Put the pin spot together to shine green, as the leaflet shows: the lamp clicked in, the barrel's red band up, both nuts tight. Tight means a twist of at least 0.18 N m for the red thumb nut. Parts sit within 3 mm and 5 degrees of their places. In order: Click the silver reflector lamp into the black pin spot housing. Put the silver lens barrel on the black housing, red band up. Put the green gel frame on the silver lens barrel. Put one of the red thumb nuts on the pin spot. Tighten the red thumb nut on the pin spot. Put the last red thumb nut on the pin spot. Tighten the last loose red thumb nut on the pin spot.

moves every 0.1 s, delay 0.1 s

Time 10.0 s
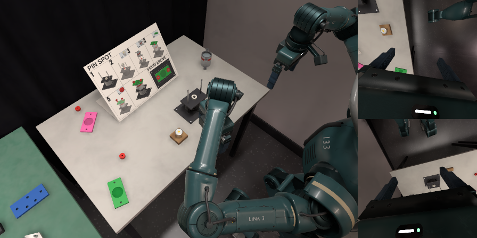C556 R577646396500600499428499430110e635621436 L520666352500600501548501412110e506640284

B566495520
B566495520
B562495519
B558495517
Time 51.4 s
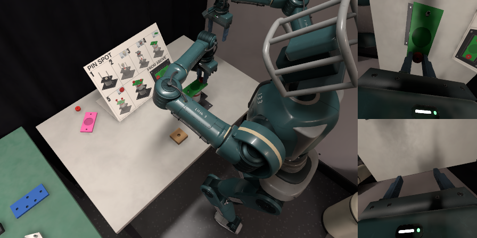C556 R544686502500600499429500571080e619638491 L523699441500600500433500574025e489644374

L500503500500559499500
L500503500499560499500
L499503500500560500500
L499502500500559500500
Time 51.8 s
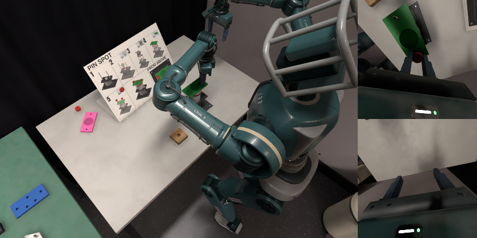C556 R544686502500600499429500571080e619638491 L523699440500600500500500600025e488646375

L499502501500559500500
L499502501500559500500
L499502501500560500500
L499502501500559500500
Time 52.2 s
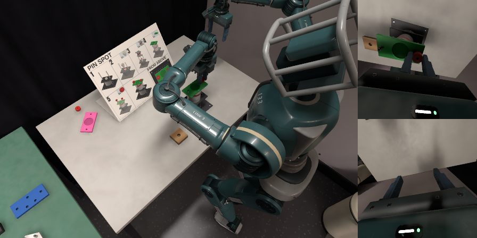C556 R544686502500600499429500571080e619638491 L523699440500600500583500556025e488649375

L499502501500560500500
L500502501500560500500
L500502501499559500500
L500501502499559500500
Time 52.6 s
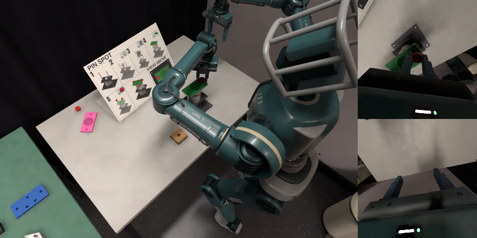C556 R544686502500600499429500571080e619638491 L523699440500600500596500472025e488651375

L500501502500559499500
L500501502500560499500
L500501502500560499500
L501501502500559499500
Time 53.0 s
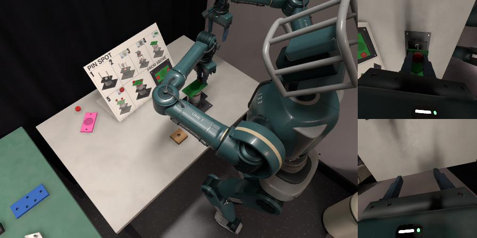C556 R544686502500600499429500571080e619638491 L523699440500600500540500409025e488653375

L501501501500560500500
L501501501500560500500
L501501501499560500500
L501501501499560500500
